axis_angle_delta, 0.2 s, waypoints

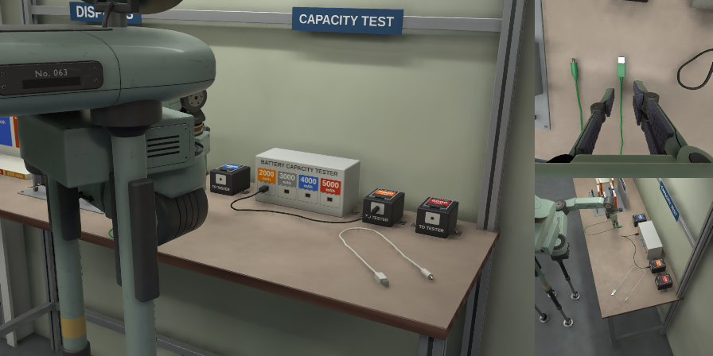R 530 404 921, 11 13 -98, 49 -87 -6, 30. Base. Camera -248 -858 1375, 60 75 -28, 78 -63 2

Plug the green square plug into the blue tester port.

position: -0.6 0.5 -1.4; rotation: -0.76 0.63 0.15 6.9
base: 0.0 0.0 0.0
